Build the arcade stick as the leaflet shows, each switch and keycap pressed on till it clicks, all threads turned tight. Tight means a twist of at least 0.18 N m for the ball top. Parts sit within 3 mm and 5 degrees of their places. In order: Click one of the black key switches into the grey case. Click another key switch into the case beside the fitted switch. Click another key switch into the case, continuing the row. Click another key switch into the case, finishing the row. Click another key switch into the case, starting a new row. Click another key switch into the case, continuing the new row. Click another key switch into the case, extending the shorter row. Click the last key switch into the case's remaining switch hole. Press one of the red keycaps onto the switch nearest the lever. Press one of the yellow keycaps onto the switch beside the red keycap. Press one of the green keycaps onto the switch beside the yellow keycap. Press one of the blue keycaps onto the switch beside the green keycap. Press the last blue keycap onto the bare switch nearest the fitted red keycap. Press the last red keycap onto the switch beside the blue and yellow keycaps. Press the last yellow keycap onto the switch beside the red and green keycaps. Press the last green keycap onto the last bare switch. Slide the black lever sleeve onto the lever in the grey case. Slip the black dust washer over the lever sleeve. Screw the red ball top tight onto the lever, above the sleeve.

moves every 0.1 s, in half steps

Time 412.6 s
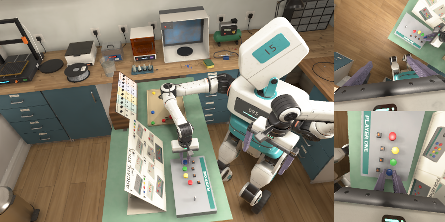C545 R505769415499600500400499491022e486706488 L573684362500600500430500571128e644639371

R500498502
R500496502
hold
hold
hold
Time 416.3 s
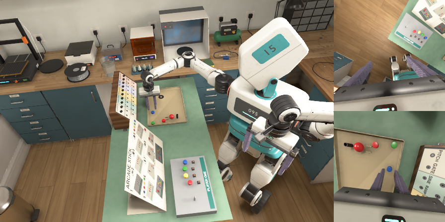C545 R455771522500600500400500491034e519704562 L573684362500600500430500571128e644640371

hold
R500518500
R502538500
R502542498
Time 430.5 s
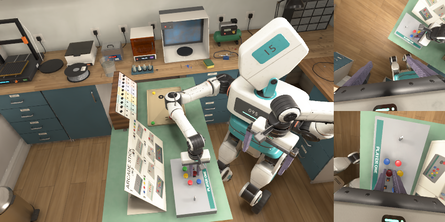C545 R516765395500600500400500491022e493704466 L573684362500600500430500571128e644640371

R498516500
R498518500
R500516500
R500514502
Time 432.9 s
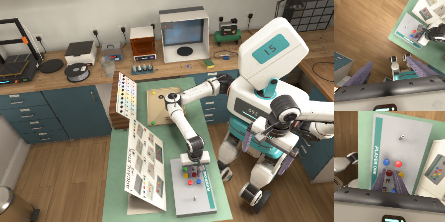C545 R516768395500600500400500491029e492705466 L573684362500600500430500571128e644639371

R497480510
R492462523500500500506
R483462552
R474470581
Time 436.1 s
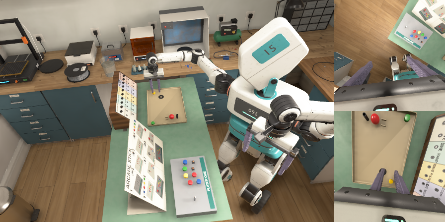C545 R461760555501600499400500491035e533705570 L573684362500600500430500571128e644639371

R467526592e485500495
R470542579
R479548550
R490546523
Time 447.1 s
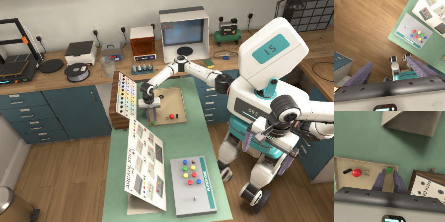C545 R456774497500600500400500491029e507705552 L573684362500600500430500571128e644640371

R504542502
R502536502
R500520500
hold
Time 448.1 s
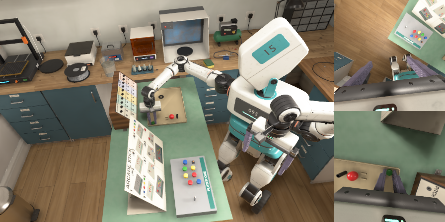C545 R457780497500600500400500491022e507705552 L573684362500600500430500571128e644640371

R502478498
R503458494
R516438478
R530430459
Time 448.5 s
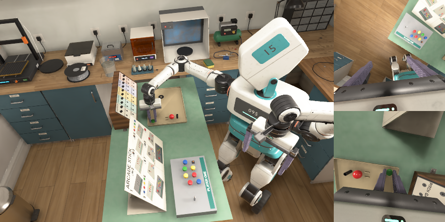C545 R458772495500600500400500491022e507705552 L573684362500600500430500571128e644640371

R544446439
R553466426
R558484420
R560494418e470496463 Le502500500
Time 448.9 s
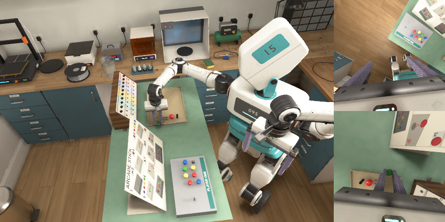C545 R469763480500600501400500491022e502705547 L573684362500600500430500571128e644640371

R560500418
R558500418
R560502418
R560500418
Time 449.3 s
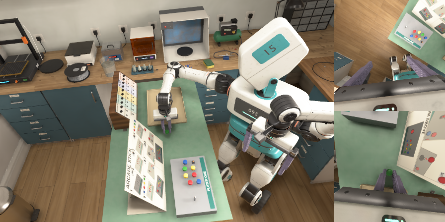C545 R482763462500600501400500491022e494704535 L573684362500600500430500571128e644639371

R560500418
R560500418e472492422
R560500418
R560500418
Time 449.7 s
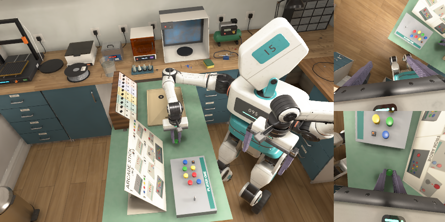C545 R496763443500600501400500491022e488703517 L573684362500600500430500571128e644639371

R560500418
R560500418
R558500418
R555502422
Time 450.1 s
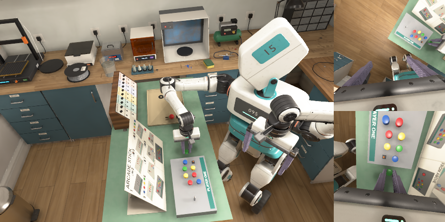C545 R509763425500600501400500491022e485703496 L573684362500600500430500571128e644639371

R542508442
R528512463
R512510483
R503504494
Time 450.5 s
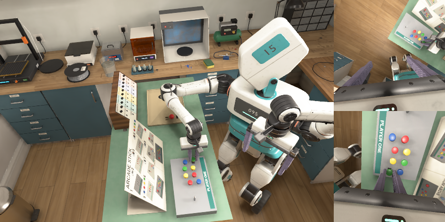C545 R516765416500600501400500491022e487704485 L573684362500600500430500571128e644639371

R500500500498500500500
hold
hold
R500510500e500498500
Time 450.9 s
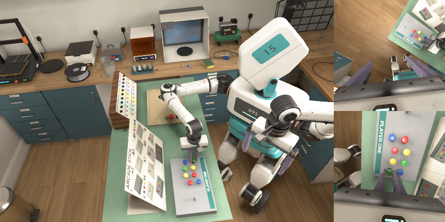C545 R516765416500600500400500491022e487704485 L573684362500600500430500571128e644639371

R500518500
R500516500
R500514500
R500514500
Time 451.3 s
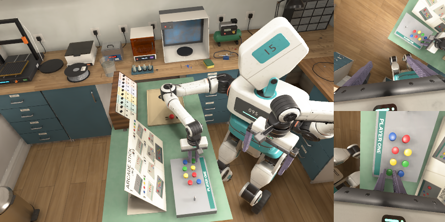C545 R516768416500600500400500491022e487705485 L573685362500600500430500571128e644639371

R500514500
R500518500
R500522500
R500510500
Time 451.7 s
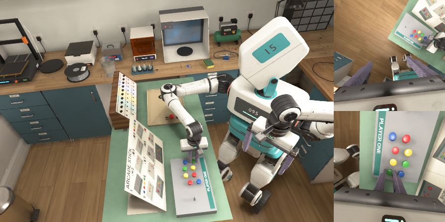C545 R516769416499600499400499491022e487705485 L573684362500600500430500571128e644639371

R500498500
R500496500
hold
hold
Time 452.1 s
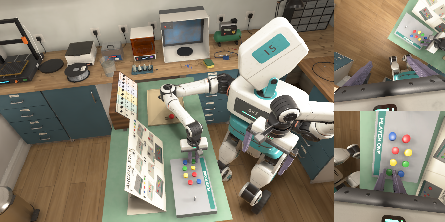C545 R516769416500600500400500491022e487705485 L573684362500600500430500571128e644639371

hold
R500496500500500500510
R500496500500500500507
hold
hold
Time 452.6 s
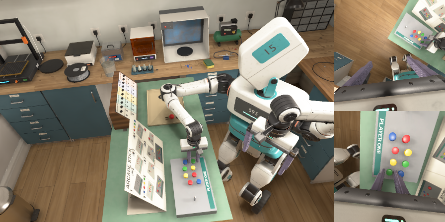C545 R516768416500600500400500491030e487705485 L573684362500600500430500571128e644639371

R500496502
R497480510500498500500
R494464523500492500500
R489462551500482500500
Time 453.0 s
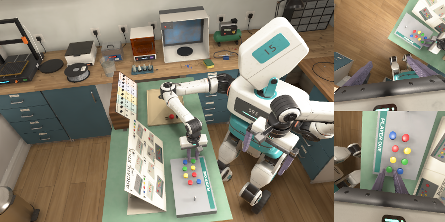C545 R515764418500600500401500488029e486703488 L573684362500600500430500571128e644639371

R484470582500470500500
R481482596500466500500
R480494600502464500500
R480500602502464500500
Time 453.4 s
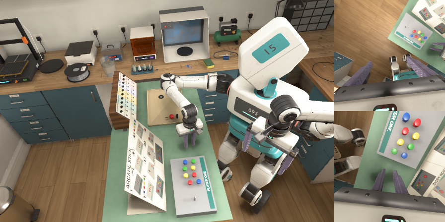C545 R511760438499600499407499465029e486703509 L573684362500600500430500571128e644639371

R480500602502464500500
R480500600502464500500
R480500600504464500500
R480502600504464500500
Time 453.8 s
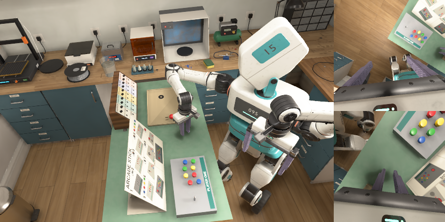C545 R507760460500600499420499440029e494704534 L573684362500600500430500571128e644639371

R480500600502464500500
R480500600502464500500
R480500600502464500500e583504590
R480504600502464500500e590508581
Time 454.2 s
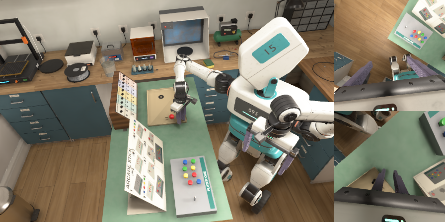C545 R502760483500600500439500421029e511704557 L573685362500600500430500571128e644639371

R478508601502464500500e593508569
R479520596502466500500e592504557
R482534586502468500500e585504544 Le500498500
R488542558502478502500e555500527
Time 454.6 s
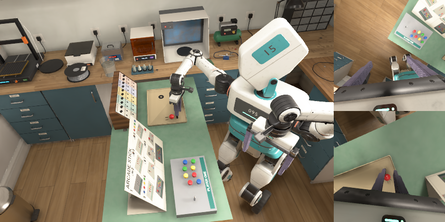C545 R498764503501600499461500408029e532705570 L573684362500600500430500572128e644640371

R493540529502490502500e527500513
R497526510
R498508502500498500500
R500500500
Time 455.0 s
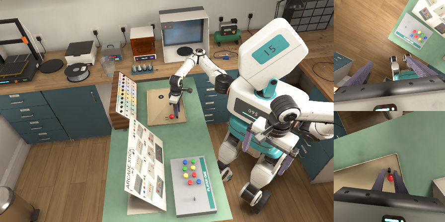C545 R497770507500600500466500406029e536705571 L573684362500600500430500571128e644640371

hold
R500502500
R500514500500492500500
R500526500500484500500
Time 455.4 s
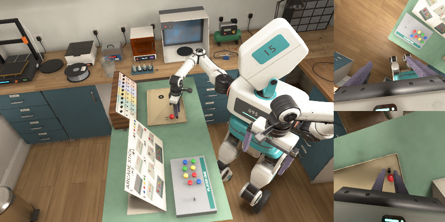C545 R497771507500600500468500405029e536705572 L573684362500600500430500571128e644640371

R500530502500488500500
R500528502
R500516500500498502500
hold
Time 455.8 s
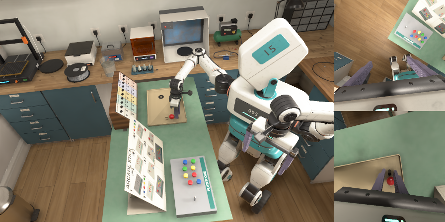C545 R497777508500600500474500403029e536704572 L573684362500600500430500571128e644640371

R500500500500500500500
R500500500500500500471
hold
R500500500
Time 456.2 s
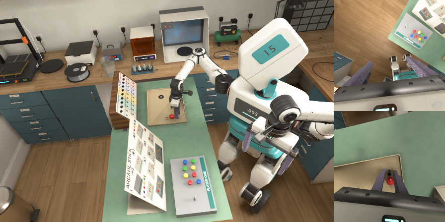C545 R497777507500600500474500403029e536704572 L573684362500600500430500571128e644640371

hold
hold
hold
R500496500
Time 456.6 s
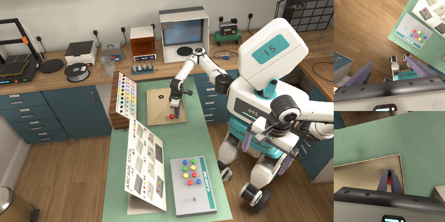C545 R497777507500600500474500403012e536704572 L573684362500600500430500571128e644640371

R500478500
R500454498
R501428490e483510492
R504412476
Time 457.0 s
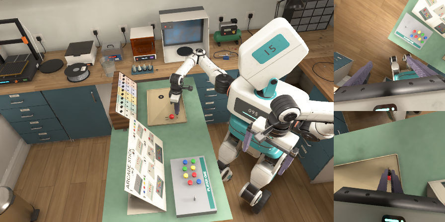C545 R497764506499600500474499403012e536705571 L573684362500600500430500571128e644640371

R505420449500502498500
R509440425502504498500
R511464406502504498500
R512482398
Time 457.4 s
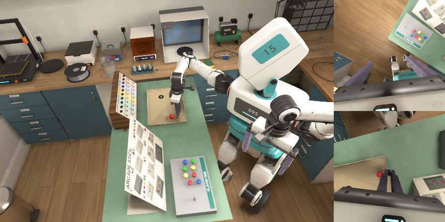C545 R499753489500600501472501404012e518704562 L573685362500600500430500571128e644639371

R514494394498502500500
R512498394498504500500
R512500394498504500500
R512500394498504500500e436492398
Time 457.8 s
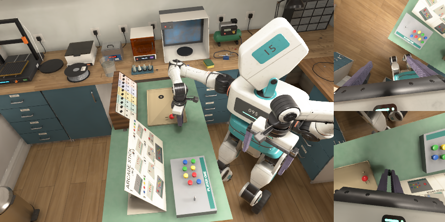C545 R502752466500600501469501405012e498703541 L573684362500600500430500571128e644639371

R514500396498504500500e447488395
R512500396498504500500
R512500394
R512500394498504500500
